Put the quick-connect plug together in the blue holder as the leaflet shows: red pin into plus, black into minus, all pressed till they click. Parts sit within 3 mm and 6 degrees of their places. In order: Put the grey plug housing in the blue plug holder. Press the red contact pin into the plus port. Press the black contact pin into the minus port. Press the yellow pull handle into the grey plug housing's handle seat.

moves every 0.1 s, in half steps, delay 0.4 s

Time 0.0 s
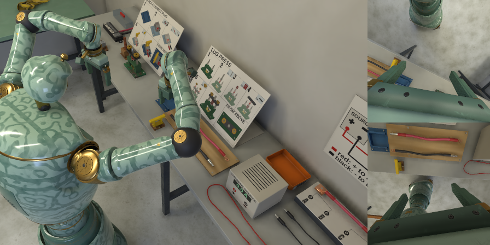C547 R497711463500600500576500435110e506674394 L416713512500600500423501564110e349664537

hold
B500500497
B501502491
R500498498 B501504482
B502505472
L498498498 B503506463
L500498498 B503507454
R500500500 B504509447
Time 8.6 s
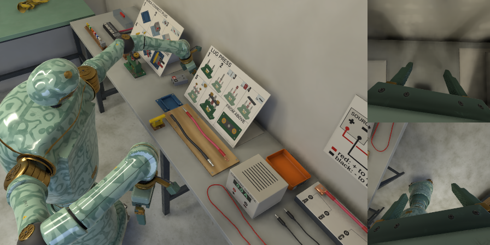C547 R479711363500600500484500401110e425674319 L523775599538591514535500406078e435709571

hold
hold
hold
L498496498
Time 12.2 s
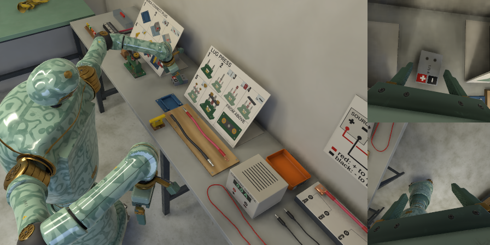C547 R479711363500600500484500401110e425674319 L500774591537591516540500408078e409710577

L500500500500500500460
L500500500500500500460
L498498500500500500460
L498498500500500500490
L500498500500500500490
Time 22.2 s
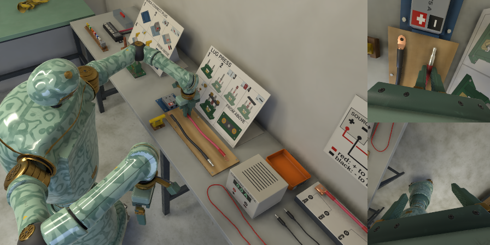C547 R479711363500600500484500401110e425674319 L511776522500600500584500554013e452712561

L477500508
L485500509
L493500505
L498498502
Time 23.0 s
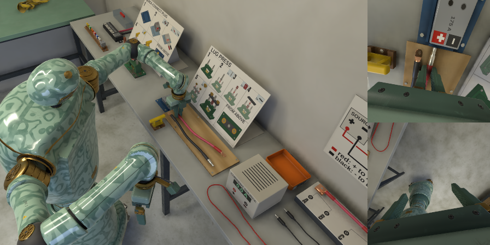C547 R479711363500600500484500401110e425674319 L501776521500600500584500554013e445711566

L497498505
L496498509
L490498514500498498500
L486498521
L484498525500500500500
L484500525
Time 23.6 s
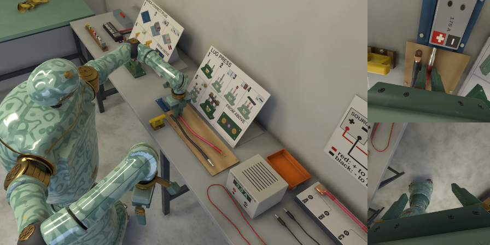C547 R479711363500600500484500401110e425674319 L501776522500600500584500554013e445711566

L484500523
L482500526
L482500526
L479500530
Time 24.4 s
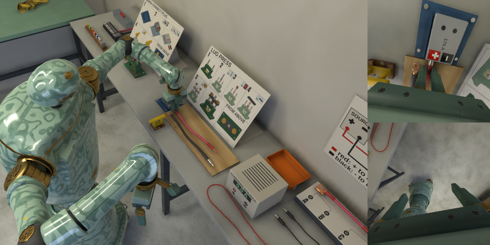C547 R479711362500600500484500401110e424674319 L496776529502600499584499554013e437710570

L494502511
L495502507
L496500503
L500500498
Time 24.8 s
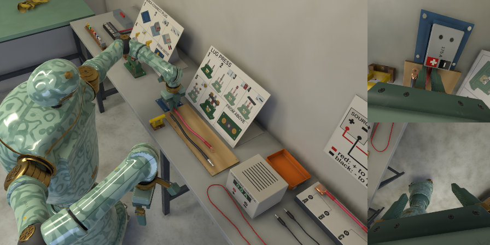C547 R479711362500600500484500401110e425674319 L495776532502600499584499554013e434710571

L501500496
L501498496
hold
hold
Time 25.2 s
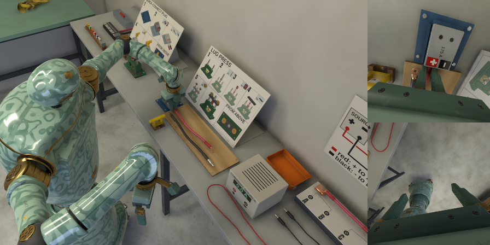C547 R479711363500600500484500401110e425674319 L495776532501600499584499554013e435710571

hold
hold
L502498498
hold
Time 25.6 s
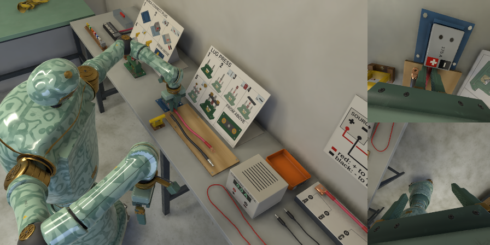C547 R479711363500600500484500401110e425674319 L495776531500600500584500555013e436710571

hold
L502498498500500498510
L502498498500500498509
hold
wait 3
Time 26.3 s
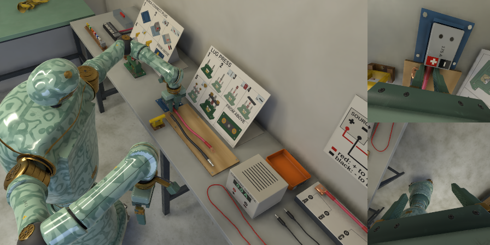C547 R479711363500600500484500401110e425674319 L495776531501600500584499554022e436710571

hold
L498496500
L500490500
L501474496500506500500
L504462489500514500527
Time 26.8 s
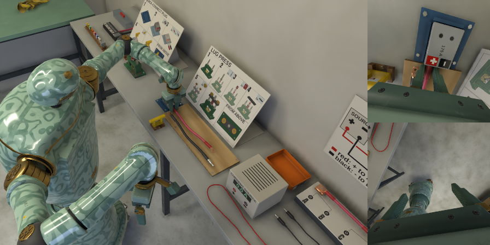C547 R479711363500600500484500401110e425674319 L495776531501600500584499554022e436710571

L512464477500528500500
L518472464500542500500e532490486
L522478455500550500500
L524482453502556500500
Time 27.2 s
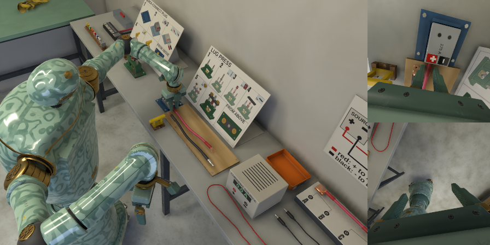C547 R479711363500600500484500401110e425674319 L496772530501600500586499552024e436710571

L523484451500558500500
L525484450500558498500
L525486450500558498500
L525484450500558500500
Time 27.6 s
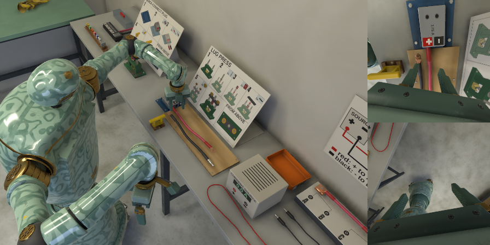C547 R479711363500600500484500401110e425674319 L500766522501600500598499521049e442708568

L523484451500558500500
L523484451502558500500
L523486451502558498500
L525484450500558498500
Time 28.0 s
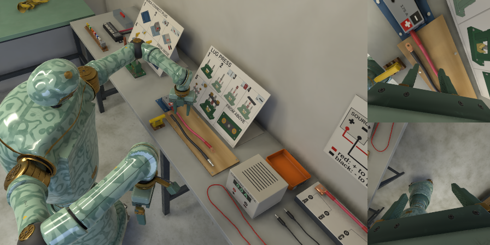C547 R479711363500600500484500401110e425674319 L506763511501600499597499476049e452708562

L525486450500558500500
L525490450500558500500
L525496450500558498500
L525500450500558498500
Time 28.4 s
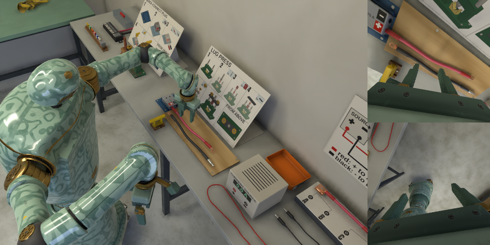C547 R479711363500600500484500401110e425674319 L512760500501600500577499436049e461709554

L525504450500558498500
L525506448500558498500
L525506448500558498500
L525506450500558498500
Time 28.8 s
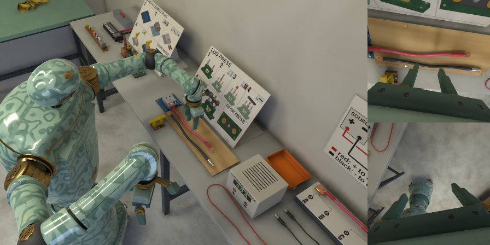C547 R479711363500600500484500401110e425674319 L518758489500600500541500409049e469710544

L525506450500558498500
L525508448500558498500
L525506448500558498500
L525506450502558498500
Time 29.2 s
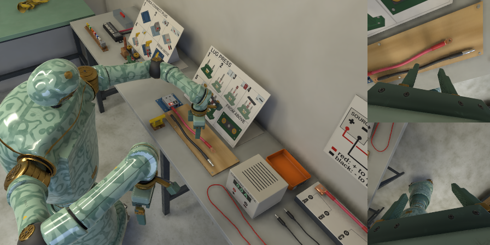C547 R479711363500600500484500401110e425674319 L524760478500600500496500400049e475714533

L525506450502558498500
L525506450500558498500
L522506457500550498500
L520504464500542498500
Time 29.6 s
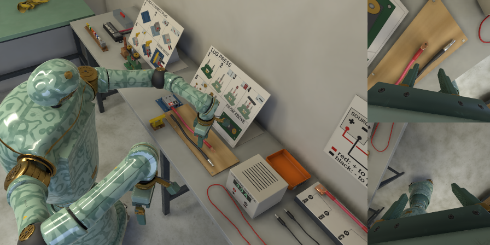C547 R479711363500600500484500401110e425674319 L529762467500600500453500412049e480717520

L512502477500526498500
L504500491500512498500
L502498498
hold
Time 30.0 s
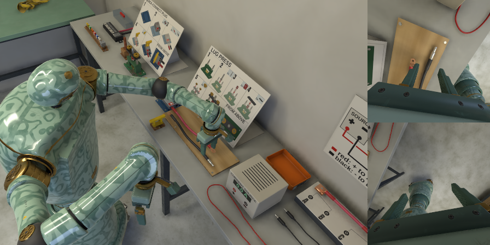C547 R479711363500600500484500401110e425674319 L535763456500600500422500438049e482720506

hold
hold
hold
hold
hold
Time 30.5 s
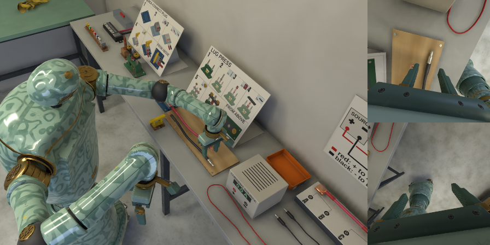C547 R479711363500600500484500401110e425674319 L536763454500600500416500445049e482720501

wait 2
L496502503500500500476
L495508505
L490522512
L487536517500502500500
L489542516
L492540512
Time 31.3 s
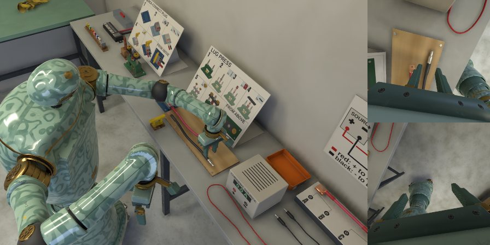C547 R479711363500600500484500401110e425674319 L536764455500600500416500445024e482720501

L493532505
L496522501
L500512500
L500504500
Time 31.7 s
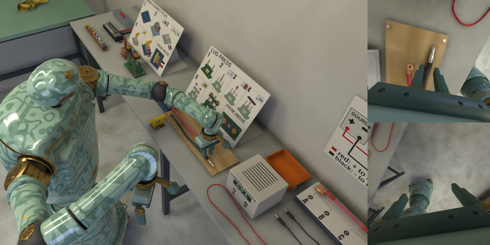C547 R479711363500600500484500401110e425674319 L534772458500600500416500446025e481725506

hold
L498500500498500500476
hold
hold
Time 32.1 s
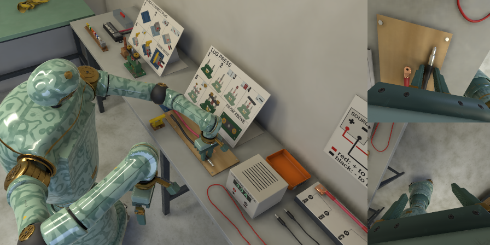C547 R479711363500600500484500401110e425674319 L533776458500600500416500446025e480728506

hold
hold
hold
L498492500
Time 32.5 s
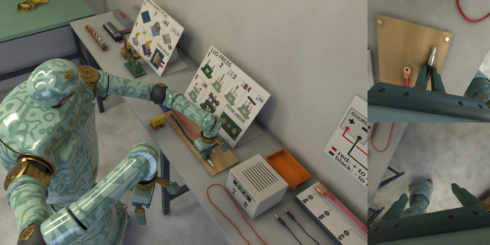C547 R479711363500600500484500401110e425674319 L533777458500600499416500446013e480729507

L498478500
L498448502
L498420502502500500500
L498402500
L498394498
L496390501502498500500
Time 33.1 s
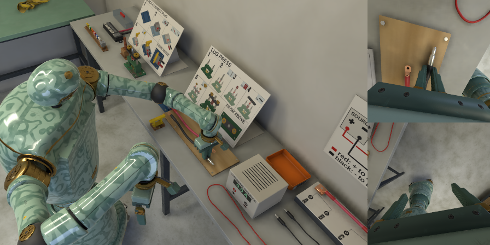C547 R479711363500600500484500401110e425674319 L533773458500600499416500446013e480728507

L494390503502496500500
L493392507500494502500
L493394507500490502500
L492398510502486502500
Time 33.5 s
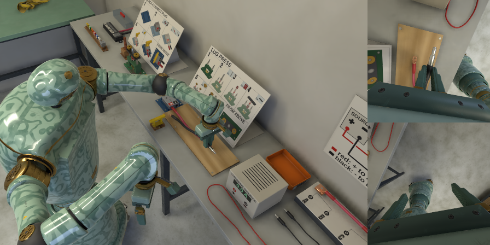C547 R479711363500600500484500401110e425674319 L533752458501600500416500446013e482716508

L492406512502482502500
L493430516500466500500
L494454520500448500500
L496470523500440502500
